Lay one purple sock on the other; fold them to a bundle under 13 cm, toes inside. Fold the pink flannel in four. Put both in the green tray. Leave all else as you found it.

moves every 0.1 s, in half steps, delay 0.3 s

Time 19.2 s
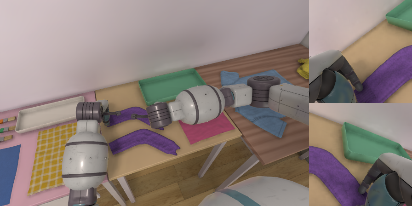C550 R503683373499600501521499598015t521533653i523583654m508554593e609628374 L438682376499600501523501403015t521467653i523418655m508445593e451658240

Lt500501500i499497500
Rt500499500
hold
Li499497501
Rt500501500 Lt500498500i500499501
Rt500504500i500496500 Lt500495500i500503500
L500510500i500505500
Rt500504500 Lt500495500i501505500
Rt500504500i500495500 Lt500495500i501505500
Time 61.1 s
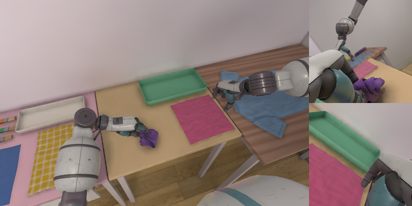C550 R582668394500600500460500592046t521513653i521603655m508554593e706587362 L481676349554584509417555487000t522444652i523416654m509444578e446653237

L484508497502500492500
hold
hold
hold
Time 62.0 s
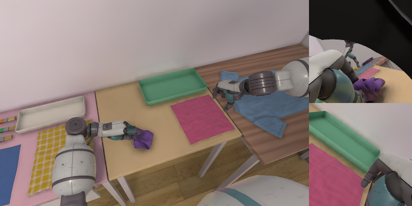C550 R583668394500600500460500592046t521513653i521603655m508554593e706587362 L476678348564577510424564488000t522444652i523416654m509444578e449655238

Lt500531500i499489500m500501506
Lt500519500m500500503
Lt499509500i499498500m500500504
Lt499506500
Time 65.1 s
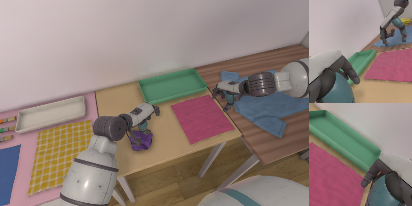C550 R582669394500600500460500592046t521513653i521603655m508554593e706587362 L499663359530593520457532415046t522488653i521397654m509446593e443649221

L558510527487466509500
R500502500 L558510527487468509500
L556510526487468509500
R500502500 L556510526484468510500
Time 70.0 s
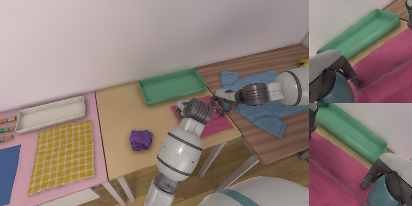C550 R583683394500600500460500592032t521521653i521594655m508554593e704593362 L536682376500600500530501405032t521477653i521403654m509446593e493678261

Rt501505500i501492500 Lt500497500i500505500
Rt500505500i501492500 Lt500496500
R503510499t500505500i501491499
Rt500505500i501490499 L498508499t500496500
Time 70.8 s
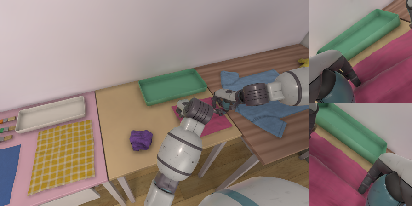C550 R583683394500600500460500592018t521529653i523581655m508554593e705593362 L536682376500600500530501405025t521472653i521406655m509446593e493678261

R501510498t500505500i501493500 Lt501496500i501505500
Rt500505500i501492500 Lt501496500i501506500
Rt500505500i501491499 Lt500496500
Rt500505500i502489499 Lt500496500i501506500
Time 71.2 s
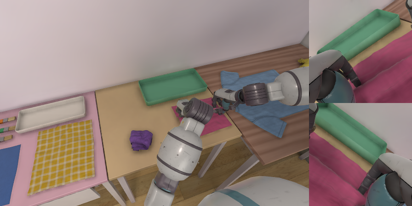C550 R583682394500600501460499592012t521533653i523578656m508554593e705593362 L536682376499600501530501405022t521469653i521407655m509446593e493678261

Rt500505500i502489499 L501508498t500496500i501507500
Rt500505500i502489498 Li501507500
Rt500505500i501490497 L501510498t500496500i501508500
R502508501t500505500 Lt500496500i501508500
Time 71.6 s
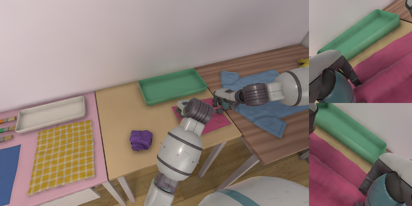C550 R583682394499600501460499592002t521540653i524571657m508554593e705593362 L536682376499600501530501405016t521464653i522409655m509446593e493678261

Rt500501499 Lt500496500i501509499
Rt501505498i501493498m500500498 Lt500496500i502511499
Rt501509497i502489497m500499496 Lt500496500
R502508501t501511497i502488496 Lt500496500i501508500
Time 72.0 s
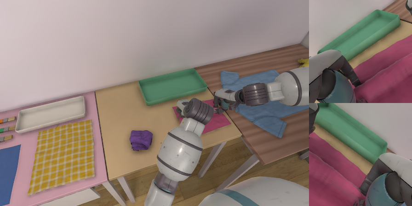C550 R583683394500600500460500592000t521543654i525564655m508554593e704593362 L536682376499600501530501405010t522460653i522413656m509446593e493678261

Rt501512497m500500496 Lt500496500i501508500
R503510499t501513497i502488496m500500496 Lt500496500i501508499
Rm500500496 Lt499496500i501511499
Rm500500496 L499510497t499495500i501510499
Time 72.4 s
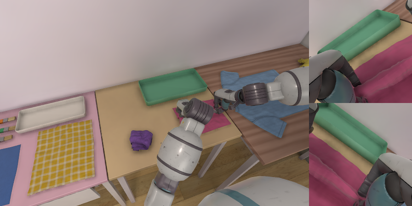C550 R583683394500600500460500592000t521542653i525562654m508553589e704593362 L536682376499600501530501405003t522456653i523420656m509446593e493678261

R502510501m501500496 Lt500495500i501509499
Rm501500496 Lt500495500i501509499
R502508501 L501510498t500494500i501508499
Rm500501498 Lt500496499i501505499
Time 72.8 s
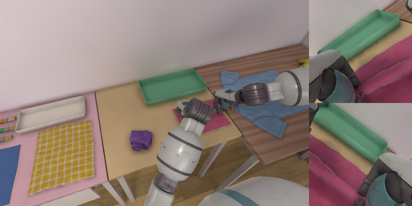C550 R583683394500600500460500592000t521543653i526563655m509554583e704593362 L536682376499600501530501405000t521450654i524429656m509446593e493678261

Rm500501498 Lt501491497i502510497m500500499
R502510501m500502498 Lt501487496i502515496m500500496
Lt502485495i503517495
Lm500500496
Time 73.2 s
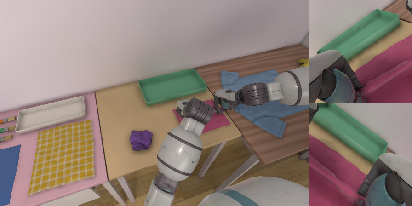C550 R583683394500600500460500592000t521543653i526563655m509555580e704593362 L536682376500600501530501405000t521450654i524430656m509446593e493678261

Lm500500496
Lm500500496
R502506501 L500504500m500500496
R501484503 L500484500m500500496
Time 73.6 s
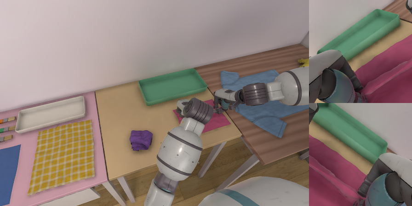C550 R583683394500600500460500592000t521543653i526563655m509556578e704593362 L536682376500600500530500405000t521451654i525431656m509446587e493678261

R499456506 L498456504m500500496
R497426516 L496426514m500500496
R494414523e506458507 L494412523m500499497
R488414536e496458514 L488412536498502499500
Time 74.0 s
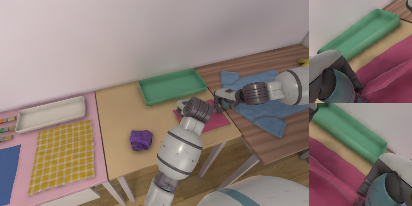C550 R583681394500600500460500592000t521543654i526563655m509556578e705593362 L536680376500600500530500405000t521452655i525432656m509446583e493678262

R483420547e490464517 L482420549m500499499e475460588
R479434554e485472519 L479432554e455450585
R479444554e482476520 L480442553e464454574
R483456547e483482518 L484456545e488470556
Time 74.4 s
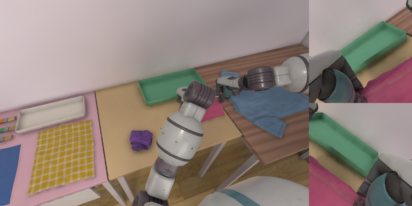C550 R581662401500600500460500592000t521543654i526563655m509556578e705584364 L534661383500600499529499404000t521452655i525433656m509445579e492673279

R487462538 L487464538501500498500e499478541
R492478523 L492480523
L497492507
hold
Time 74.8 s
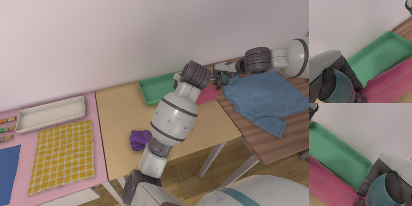C550 R577652411500600500460500592000t521543654i526563655m509556578e702580368 L530651393500600499529499404000t521452655i525433656m509444579e488666292

R501500498502500501500
hold
hold
hold
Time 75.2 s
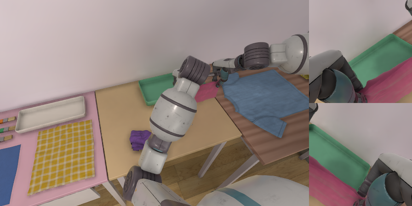C550 R577651412500600500460500592000t521543654i526563655m509556578e701579368 L530650394500600499529499404000t521452655i525433656m509444579e488665293

hold
hold
L500502500
hold
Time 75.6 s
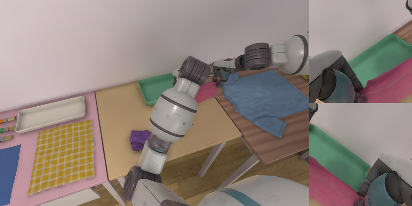C550 R577651412500600500460500592000t521543654i526563655m509556578e701579368 L530650394500600499530499404000t521452655i525433656m509444579e488665292

hold
hold
hold
hold
hold
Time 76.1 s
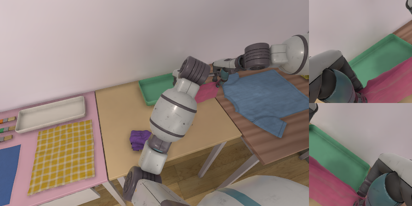C550 R577651412500600500460500592000t521543654i526563655m509556578e701579368 L530650394500600499530499404000t521452655i525433656m509444579e488665292

R502528492 L501526494
R506554483 L506554483502500501500
R513572462507500503500 L512574464509500504500
R520568447519500507500 L520570447519500507500
R526566428526500510500e536542459 L525564432528500511500
R530558421530500512500e538542456 L529558423532500512500
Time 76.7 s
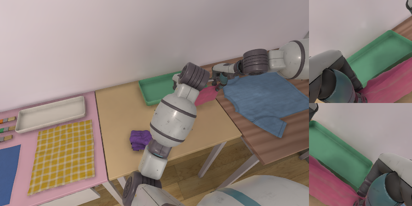C550 R578659409499600502460498592000t521543654i526563655m509556578e702584366 L531659391499600502530502404000t521452655i525433656m509444579e487669284

R529554419532500512500e537546453 L528554420532500512500e480524370
R528552420530500512500e531550452 L529554423530500512500e484516372
R526544428528500511500e524544458 L525546430528500511500e488508382
R525538437524500509500 L523540436524500509500e495504396
